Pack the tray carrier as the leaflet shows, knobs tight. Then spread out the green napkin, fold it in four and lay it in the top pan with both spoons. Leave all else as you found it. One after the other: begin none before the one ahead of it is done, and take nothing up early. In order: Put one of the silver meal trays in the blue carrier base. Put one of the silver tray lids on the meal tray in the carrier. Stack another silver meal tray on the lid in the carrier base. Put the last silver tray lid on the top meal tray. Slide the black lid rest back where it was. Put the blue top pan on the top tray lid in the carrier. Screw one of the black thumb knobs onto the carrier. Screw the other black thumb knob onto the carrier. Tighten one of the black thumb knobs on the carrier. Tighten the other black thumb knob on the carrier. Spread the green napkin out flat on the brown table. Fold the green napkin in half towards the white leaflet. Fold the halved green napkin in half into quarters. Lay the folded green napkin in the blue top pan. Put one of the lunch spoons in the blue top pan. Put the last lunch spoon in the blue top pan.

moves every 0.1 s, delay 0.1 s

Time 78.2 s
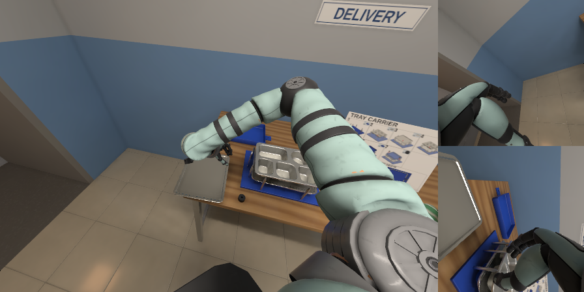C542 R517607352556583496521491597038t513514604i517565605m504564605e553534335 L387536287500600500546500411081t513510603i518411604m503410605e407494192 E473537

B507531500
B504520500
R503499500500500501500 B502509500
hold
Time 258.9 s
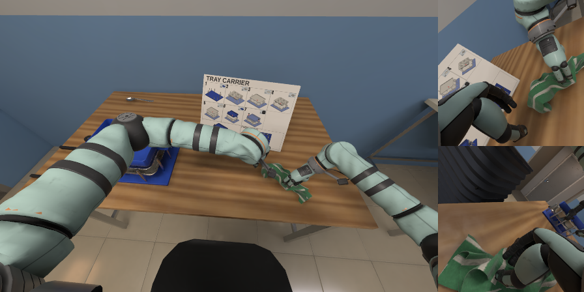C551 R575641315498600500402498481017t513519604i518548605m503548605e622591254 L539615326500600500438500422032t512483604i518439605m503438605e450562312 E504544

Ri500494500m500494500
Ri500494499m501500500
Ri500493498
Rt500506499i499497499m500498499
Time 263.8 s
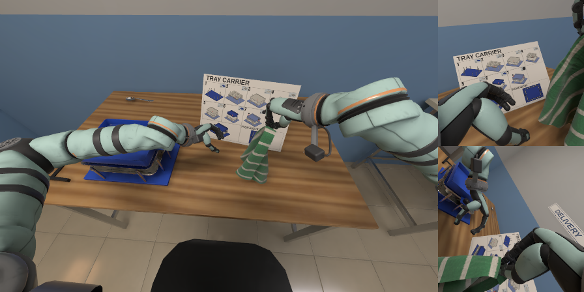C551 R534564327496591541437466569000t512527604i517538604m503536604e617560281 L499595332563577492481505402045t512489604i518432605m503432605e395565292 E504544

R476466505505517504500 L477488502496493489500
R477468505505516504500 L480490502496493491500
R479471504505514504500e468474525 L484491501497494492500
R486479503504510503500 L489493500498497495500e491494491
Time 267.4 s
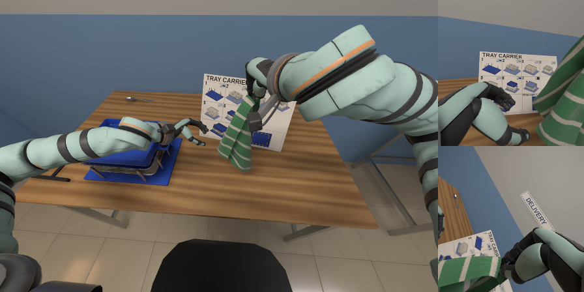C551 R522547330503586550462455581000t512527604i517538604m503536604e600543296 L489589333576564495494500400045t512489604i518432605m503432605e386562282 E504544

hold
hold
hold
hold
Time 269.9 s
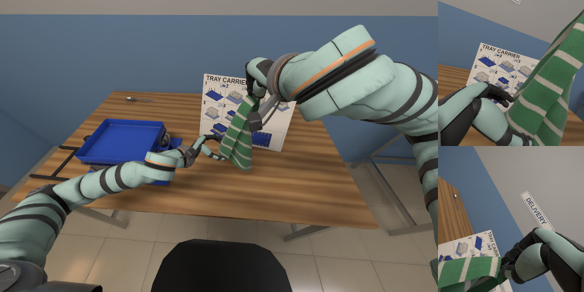C551 R522547330503586550462455581000t512527604i517538604m503536604e600543296 L505596325588547507508500400062t512498604i518424605m503423605e399592279 E504544

hold
hold
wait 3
L499498500
hold
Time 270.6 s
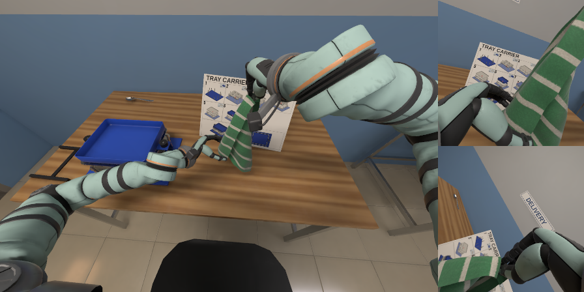C551 R522547330503586550462455581000t512527604i517538604m503536604e600543296 L505596326588547507508500400062t512498604i518424605m503423605e399592279 E504544

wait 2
Lt500495500i500505500m500505500
hold
Lt500495500i500505500m500505500
Lt500495500i500505500m500505500
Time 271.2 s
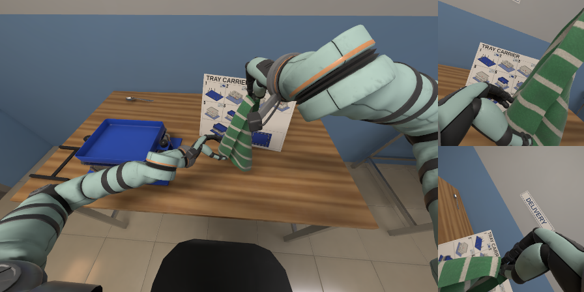C551 R522547330503586550462455581000t512527604i517538604m503536604e600543296 L505596326588547507508500400054t512494604i518428605m503428605e399592279 E504544

Lt500495500i500505500m500505500
Lt500496500i500505500m500505500
Lt500496500i500505500m500505500
Lt500496500i500505500m500505500
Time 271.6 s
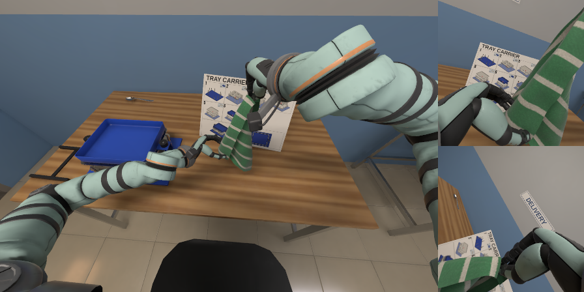C551 R522547330503586550462455581000t512527604i517538604m503536604e600543296 L505596326588547507508500400043t513489604i518434605m503433605e399592279 E504544

Lt500496500i500505500m500504500
Lt500496500i500505500m500504500
Lt500496500i500505500m500504500
Lt500496500i500505500m500504500
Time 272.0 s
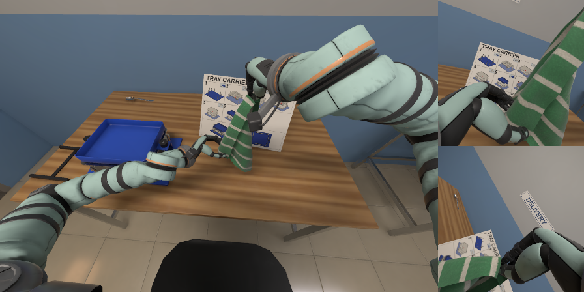C551 R522547330503586550462455581000t512527604i517538604m503536604e600543296 L505596326588547507508500400033t513485604i518440605m503439605e399592279 E504544

Lt500496500i500505500m500504500
Lt500496500i500505500m500504500
Lt500495500i500505500m500504500
Lt500495500i500505500m500504500
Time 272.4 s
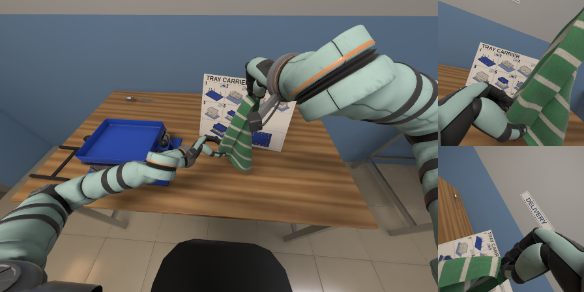C551 R522547330503586550462455581000t512527604i517538604m503536604e600543296 L505596326588547507508500400023t513480605i518446605m503444605e399592279 E504544

Lt500495500i500505500m500504500
Lt500495500i500506500m500504500
Lt500495500i500506500m500504500
Lt500495500i500506500m500504500
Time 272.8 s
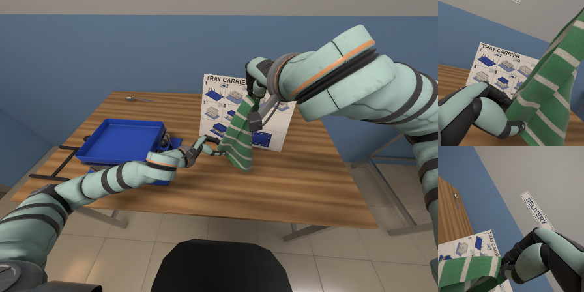C551 R522547330503586550462455581000t512527604i517538604m503536604e600543296 L505596326588547507508500400012t513474605i518452606m504448605e399592279 E504544

Lt500495500i500506499m500504500
Lt500495500i500506499m500505500
Lt500495500i500505499m500505500
Lt500494500m500505500
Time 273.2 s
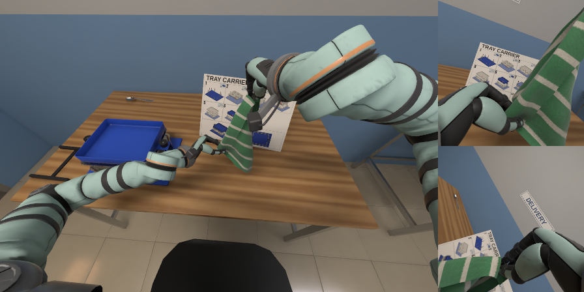C551 R522547330503586550462455581000t512527604i517538604m503536604e600543296 L505596326588547507508500400002t513470605i518458606m504454605e399592279 E504544

Lt500493499m500505500
Lt500495499m500505500
hold
Lt501487496i498508497m500502498
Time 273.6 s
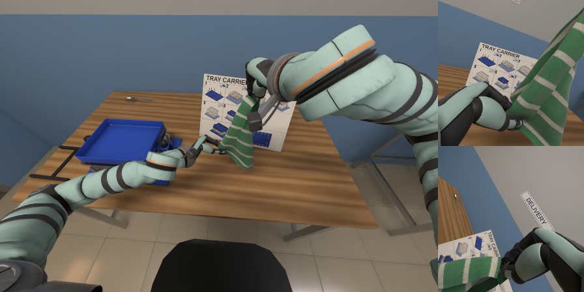C551 R522547330503586550462455581000t512527604i517538604m503536604e600543296 L505596326588547507508500400000t512469606i519458605m503458606e399592279 E504544

Lt502479493i498512495m500504497
Lt503474490i497515493m501505496
hold
hold
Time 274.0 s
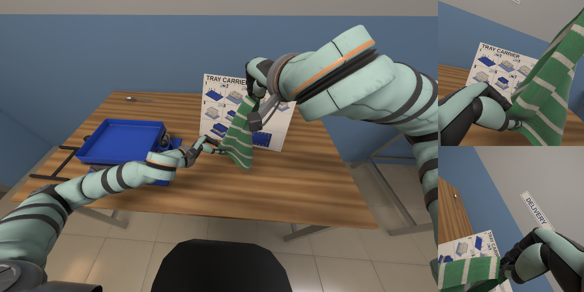C551 R522547330503586550462455581000t512527604i517538604m503536604e600543296 L505596326588547507508500400000t510469606i516458605m503459605e399592279 E504544

hold
hold
hold
hold
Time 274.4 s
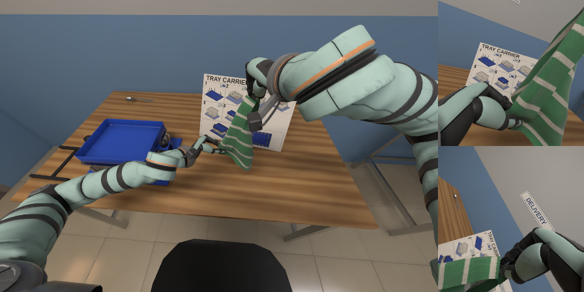C551 R522547330503586550462454581000t512527604i517538604m503536604e600543296 L505596326588547507508500400000t511468606i519459605m504458605e399592279 E504544

hold
hold
hold
hold
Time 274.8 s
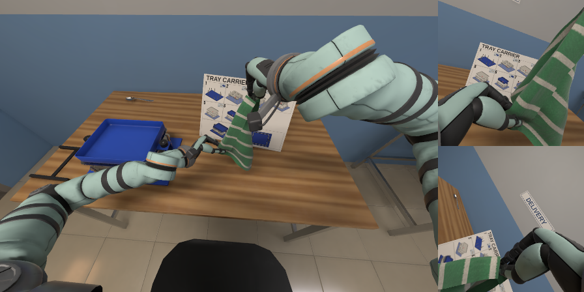C551 R522547330503586550462454581000t512527604i517538604m503536604e600543296 L505596326588547507508500400000t511468606i519459605m505458605e399592279 E504544

hold
R502501502500501501500 L499497502501500502500
R504504507499502502500 L498494507503499504500e500489510
R507509514499504504500 L496490515504499508500e501482516
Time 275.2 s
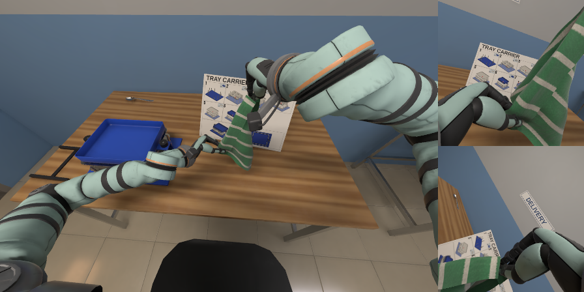C551 R522548331503587550464454581000t512527604i517538604m503536604e600545296 L504596327587549507508501400000t511468606i519459605m505458605e399589281 E504544

R510512520500505505500 L495487522506498512500e503477520
R511514522500506505500 L494485525507498515500
R512515522499506506500 L493484527508498516500
R511515522499506506500 L492483528508498516500
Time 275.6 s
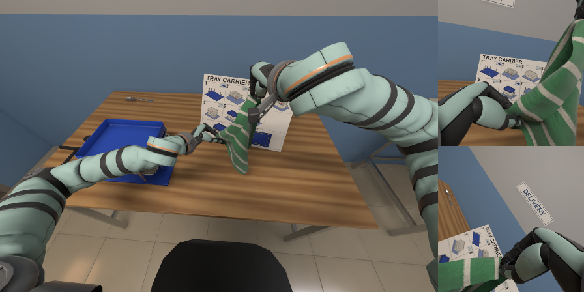C551 R526554341500588548474453584000t512527604i517538604m503536604e603553294 L501591337576563515509512401000t511468606i519459605m505458605e400579290 E504544

R511514522500506506500 L492483528508497516500
R511514522500506505500 L493484528508497517500
R511514522500506505500 L493484528508497517500
R511515522500506506500 L493484528508497516500
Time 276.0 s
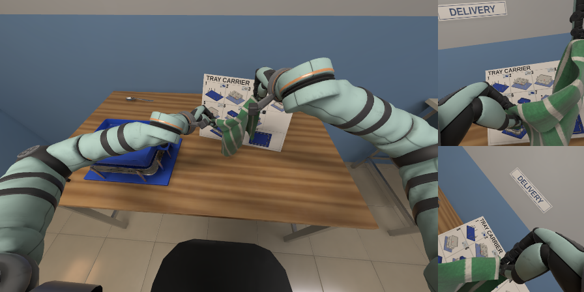C551 R531561351497588547486453587000t512527604i517538604m503536604e604560293 L497585351557578526508526404000t511468606i519459605m505458605e404568297 E504544

R511515522499506506500 L493485527508498516500e511479513
R511514522499506506500 L493484528508498516500
R511514522500506506500 L493484527508497516500
R510514522500506505500 L493486525508497515500
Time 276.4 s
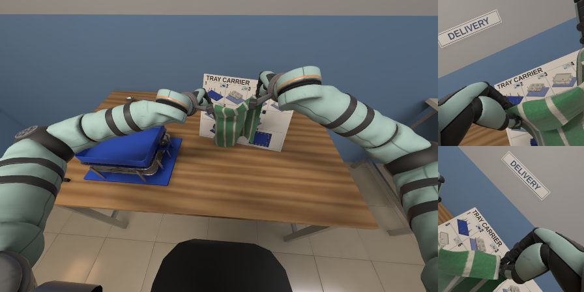C551 R535567360494588546497454588000t512527604i517538604m503536604e604564291 L494580362538585535504537407000t511468606i519459605m505458605e407561301 E504544

R510512520500505505500 L494487523507498513500
R508509515500504504500 L496490516505499510500
R505505509500503502500 L497493509503499506500
R502502503
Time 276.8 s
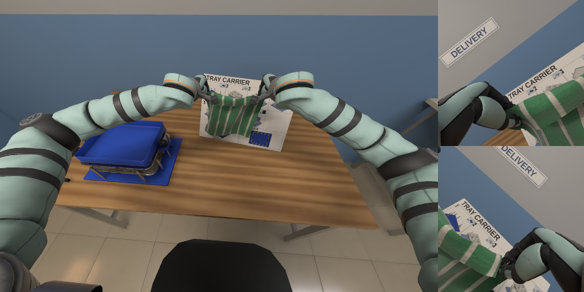C551 R539573369491588546507454589000t513527604i517538604m503536604e603568291 L490575373520587544499545411000t511468606i519459605m505458605e412557305 E504544

L499497500
L500498499501500500500
hold
hold
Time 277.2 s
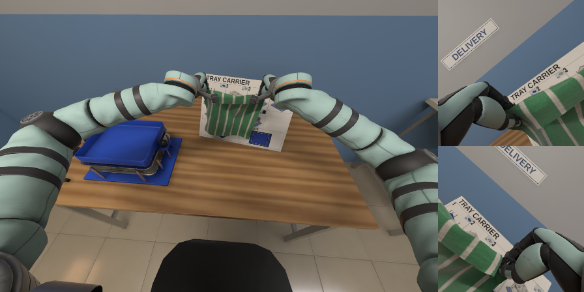C551 R540574371491588546508454589000t513527604i517538604m503536604e602568291 L490574374517587546498547412000t511468606i519459605m505457605e413556305 E504544

hold
hold
R499498499
R499497499500500501500
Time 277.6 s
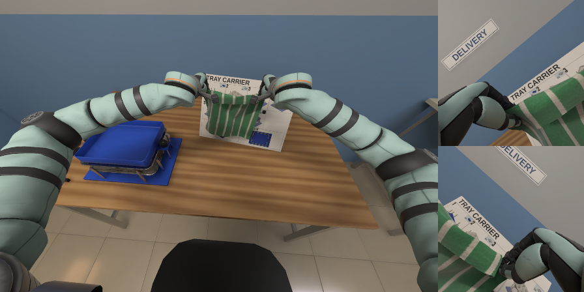C551 R539574371491588546508454589000t513527604i517538604m503536604e602568291 L490574374518587546498547412000t511468606i519459605m505457605e413556305 E504544

hold
hold
hold
R499499499
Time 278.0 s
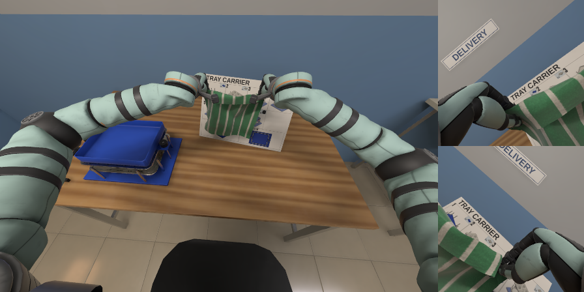C551 R539574371490588546508455589000t513527604i517538604m503536604e602568291 L490574374518587546498547412000t511468606i519459605m505457605e413556305 E504544

hold
R500498499
hold
hold
